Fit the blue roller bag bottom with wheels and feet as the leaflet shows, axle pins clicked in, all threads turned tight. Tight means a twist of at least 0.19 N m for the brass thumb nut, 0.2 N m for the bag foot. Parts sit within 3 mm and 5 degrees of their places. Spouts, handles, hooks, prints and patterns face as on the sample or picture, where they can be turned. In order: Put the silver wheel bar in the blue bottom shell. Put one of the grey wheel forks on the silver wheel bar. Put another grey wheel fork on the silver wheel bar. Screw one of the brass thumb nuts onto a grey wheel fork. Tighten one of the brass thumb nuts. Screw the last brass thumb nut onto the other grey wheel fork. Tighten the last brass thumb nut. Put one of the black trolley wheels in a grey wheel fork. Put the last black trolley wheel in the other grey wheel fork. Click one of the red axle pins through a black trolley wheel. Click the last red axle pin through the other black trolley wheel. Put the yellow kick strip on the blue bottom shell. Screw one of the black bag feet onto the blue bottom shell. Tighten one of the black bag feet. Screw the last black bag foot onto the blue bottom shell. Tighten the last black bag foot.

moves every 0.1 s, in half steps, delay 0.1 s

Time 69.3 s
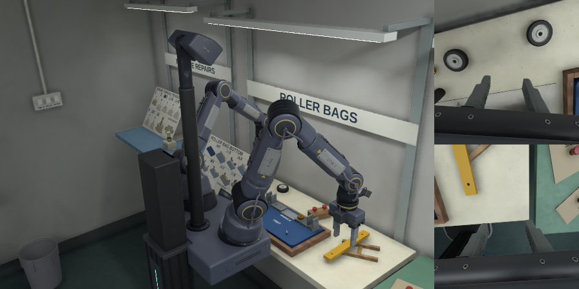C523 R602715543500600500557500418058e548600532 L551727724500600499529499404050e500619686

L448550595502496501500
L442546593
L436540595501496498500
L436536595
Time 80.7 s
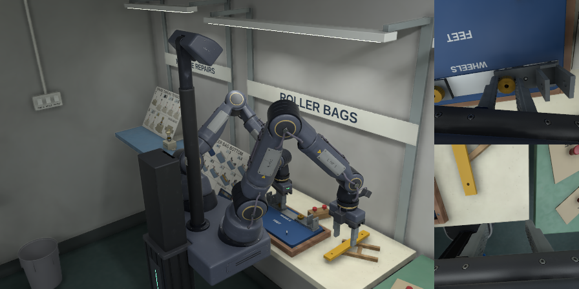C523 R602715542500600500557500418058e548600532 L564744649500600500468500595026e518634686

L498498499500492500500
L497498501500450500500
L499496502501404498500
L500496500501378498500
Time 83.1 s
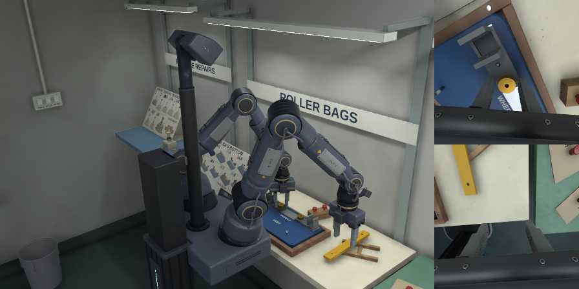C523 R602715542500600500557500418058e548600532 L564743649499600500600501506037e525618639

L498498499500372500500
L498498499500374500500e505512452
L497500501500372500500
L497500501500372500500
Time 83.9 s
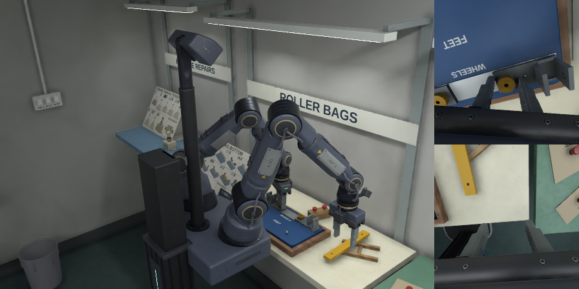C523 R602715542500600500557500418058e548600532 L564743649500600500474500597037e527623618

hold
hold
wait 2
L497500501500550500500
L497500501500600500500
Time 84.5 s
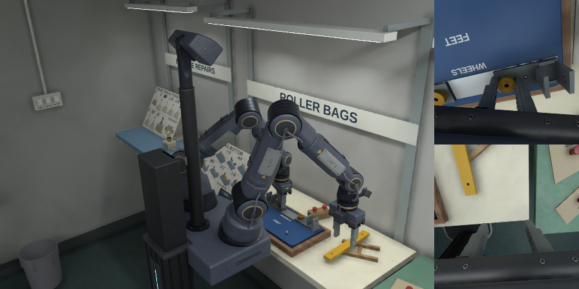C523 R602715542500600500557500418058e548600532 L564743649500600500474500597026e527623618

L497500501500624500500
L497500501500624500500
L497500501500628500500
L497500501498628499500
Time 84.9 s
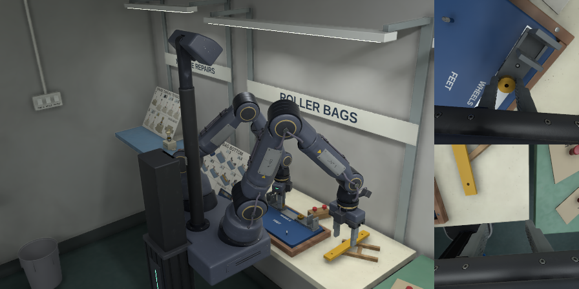C523 R602715542500600500557500418058e548600532 L564744649500600500556500583026e526620627

L497500501498628499500
L497500501500626500500
L497500501500626500500
L497500501498628499500
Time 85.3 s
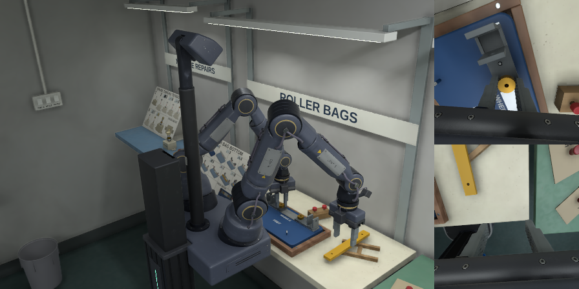C523 R602715542500600500557500418058e548600532 L564744649500600500600500507026e525618638

L497500501497626501500
L496500500499628502500
L496500500500628500500
L496500500500626500500
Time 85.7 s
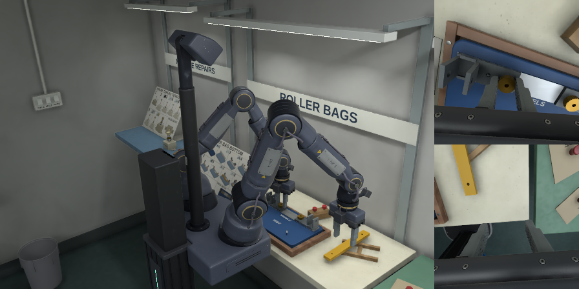C523 R602715543500600500557500418058e548600532 L564744649500600500567500426026e524618649

L495500501500626500500
L496500502500624500500
L496500502499624502500
L496500502499628502500
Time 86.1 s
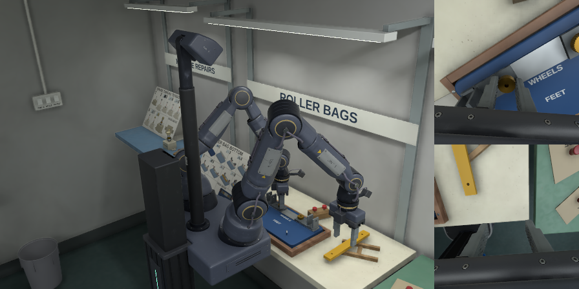C523 R602715542500600500557500418058e548600532 L564744649500600500486500401026e523619659

L496500502500628500500
L496500502500628500500
L496500502499626502500
L496498502499626502500
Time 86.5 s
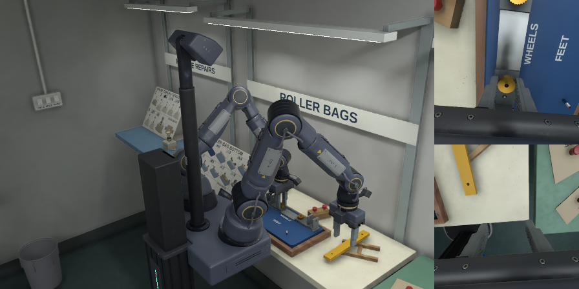C523 R602715542500600500557500418058e548600532 L564744649500600501413500450026e521623669

L496498502500628500500
L496498502500626500500
L497498501499628502500
L497498501500626500500
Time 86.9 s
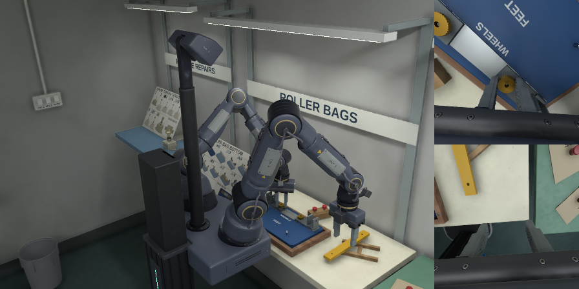C523 R602715542500600500557500418058e548600532 L564744649500600501407500537026e519627678

L497498501500624500500
L497498501500618500511
L497498501500578500500
L497498501500532500500
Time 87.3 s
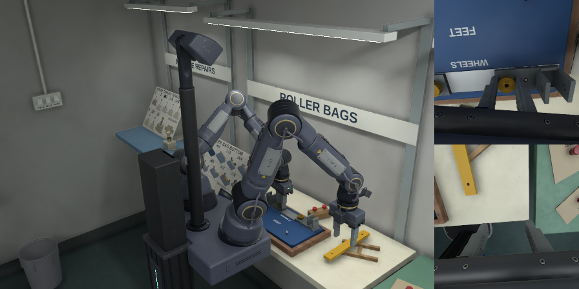C523 R602715542500600500557500418058e548600532 L564744649501600500465500594026e518633685

hold
L497498501500500500500
hold
L497500501500492500500
L497500501500450500500
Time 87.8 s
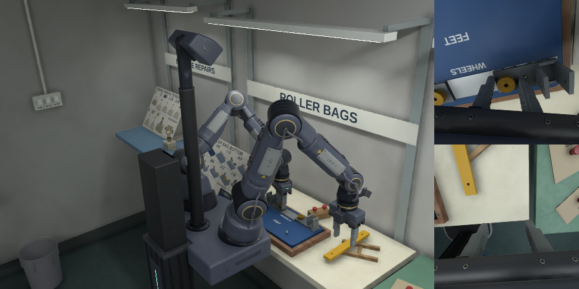C523 R602715543500600500557500418058e548600532 L564744649500600500471500596037e518634686

L497500501500404500500e504486481
L498498499500380500500
L498498499500376500500
L498498499500372500500
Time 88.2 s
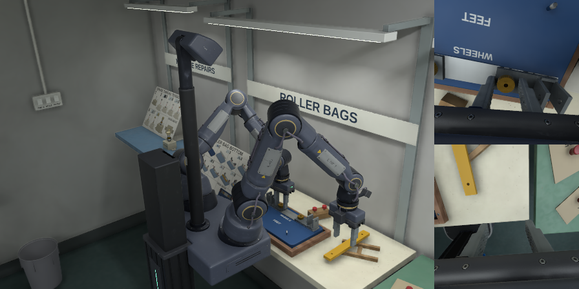C523 R602715542500600500557500418058e548600532 L564744649500600500433500574037e519631683

L497498501500374500500
L497498501500372500500
L497500501500374500500
L496500500500374500500
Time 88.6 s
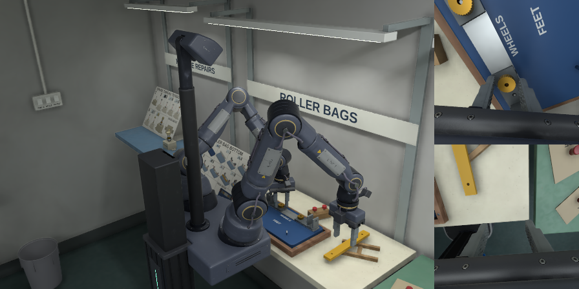C523 R602715542500600500557500418058e548600532 L564744649500600500401500483037e520626675

L497498501502372501500
L498498499502372501500
L498498499500374500500
L497498501500374500500
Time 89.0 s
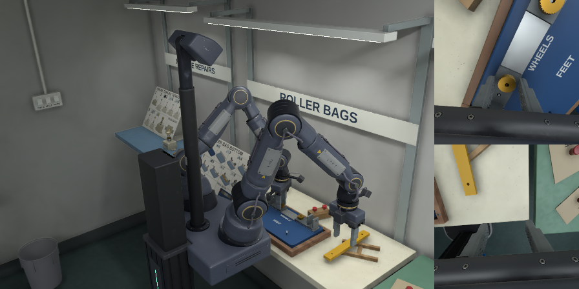C523 R602715542500600500557500418058e548600532 L564744649499600500443500418037e522621665

L497498501500374500500
L497500501500376500500
L497500501500374500500
L497498501500372500500
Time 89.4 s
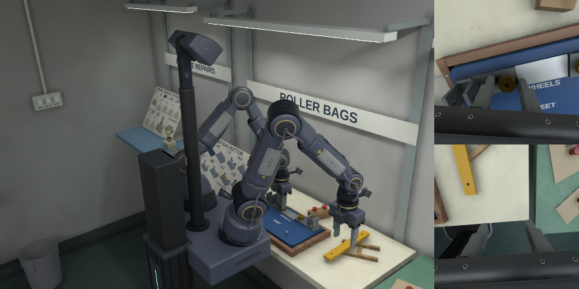C523 R602715542500600500557500418058e548600532 L564744649499600500538500408037e523619656

L498498499500374500500
L498500499502372501500
L496500500502372501500
L497498501501374498500
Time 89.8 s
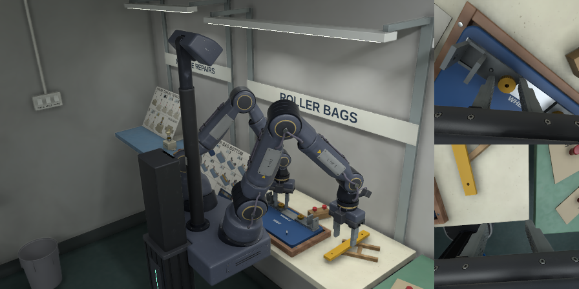C523 R602715542500600500557500418058e548600532 L564744649500600499592500462037e525618645

L497498501501374498500
L497500501500372500500
L497500501500376500500
L497498501500374500500e506512450
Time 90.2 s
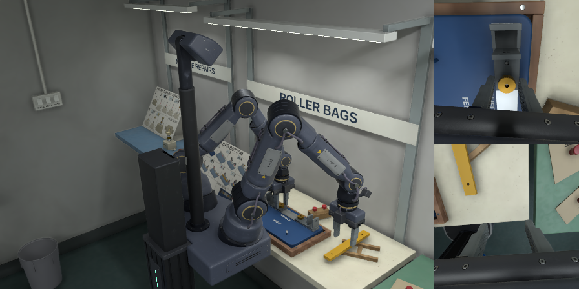C523 R602715542500600500557500418058e548600532 L564744649500600500582500558037e526619633

L497498501500374500500
L497500501500372500500
L498500499500382500479
L498498499500424500500
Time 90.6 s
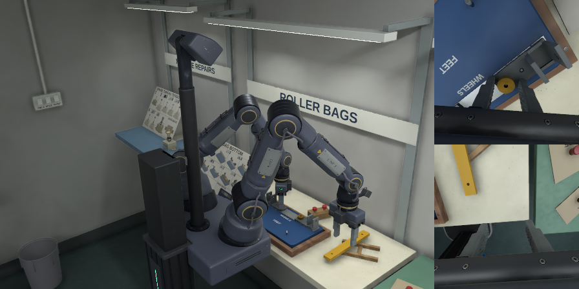C523 R602715542500600500557500418058e548600532 L564744649500600500505500600037e527621623

hold
hold
hold
hold
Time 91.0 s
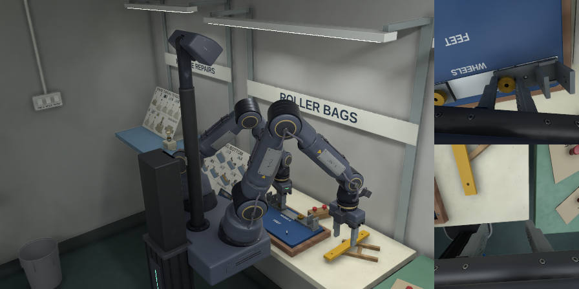C523 R602715542500600500557500418058e548600532 L564744649500600500472501596026e527623618

hold
hold
L497500501500550500500
L497500501500598500500
L497500501500624500500
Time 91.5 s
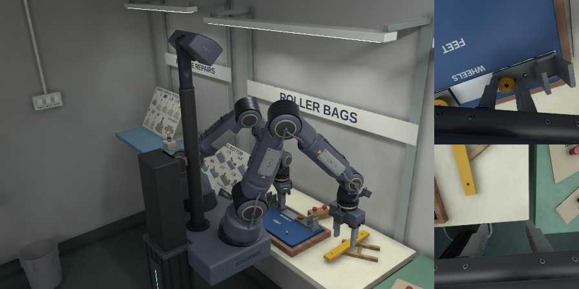C523 R602715542500600500557500418058e548600532 L564744649500600500483500599026e527623620

L497500501500626500500
L497500501500628500500
L497500501498626499500
L497500501498624499500
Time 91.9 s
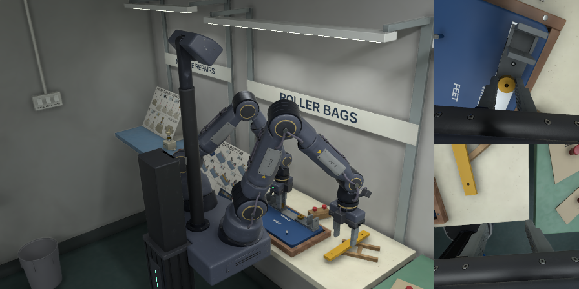C523 R602715542500600500557500418058e548600532 L564744649500600500574500567026e526619630

L497500501498626499500
L497500501498626499500
L497500501498626499500
L497500501500626500500
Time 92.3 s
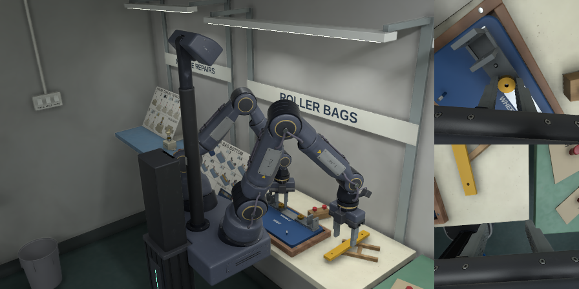C523 R602715542500600500557500418058e548600532 L564744649500600500599500484026e525618641

L496500500500626500500e494504561
L495500501497626501500
L495500501499626502500
L496500502500628500500
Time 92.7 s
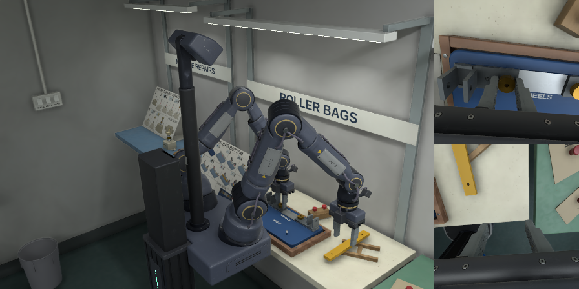C523 R602715542500600500557500418058e548600532 L564744649500600500550500413026e523618653

L496500502500628500500
L496500502500626500500
L497500501500628500500
L497500501500626500500
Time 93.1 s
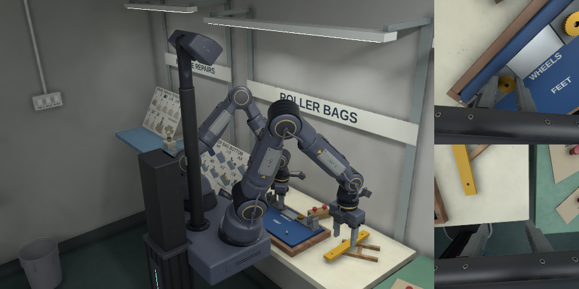C523 R602715542500600500557500418058e548600532 L564744649500600500464500407026e522621663

L497500501500626500500
L496500502500628500500
L496500502500628500500
L496500502499626502500
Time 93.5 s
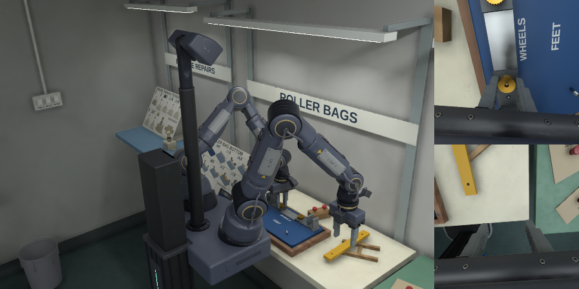C523 R602715542500600500557500418058e548600532 L564744649500600501404500471026e521625673

L497500501499626502500
L497500501500628500500
L497500501500626500500
L497500501500626500500
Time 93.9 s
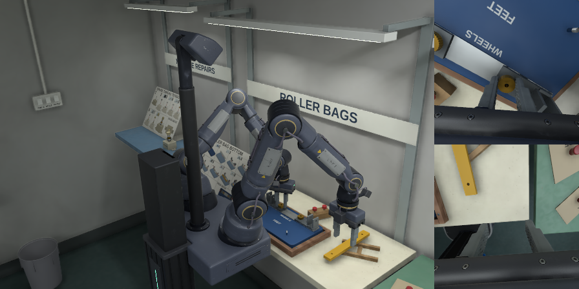C523 R602715542500600500557500418058e548600532 L564744649500600500417500556026e519630681

L497500501500618500511
L497500501500578500500
L497500501500532500500
hold
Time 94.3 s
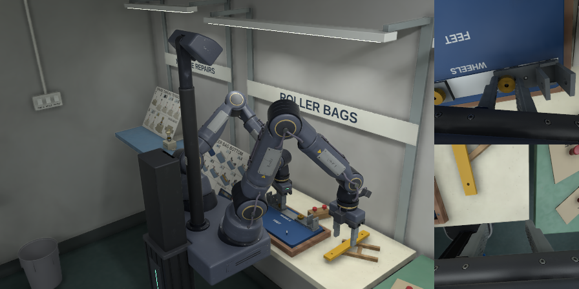C523 R602715542500600500557500418058e548600532 L564744649501600500470500596026e518634687

hold
hold
L497498498500492500500
L497498501500454500500
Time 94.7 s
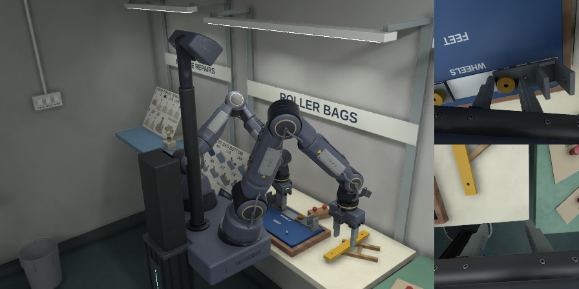C523 R602715543500600500557500418058e548600532 L564744649500600500470500596037e518634687

L497498501500412500500
L497498501500386500500
L498498499500382500500
L497498501500382500500
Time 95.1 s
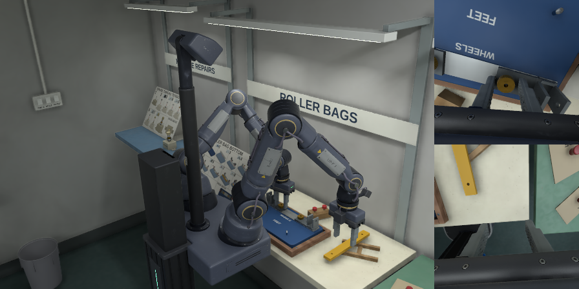C523 R602715542500600500557500418058e548600532 L564744649500600500421500561037e519631683

L497498501500382500500
L497498501500382500500
L498500499500382500500
L497500501502382501500
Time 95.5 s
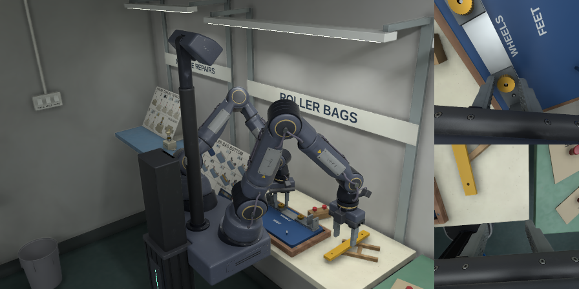C523 R602715542500600500557500418058e548600532 L564744649500600500402500482037e520626676

L497498501502382501500
L497498501500384500500
L497498501500380500500
L498500499500380500500
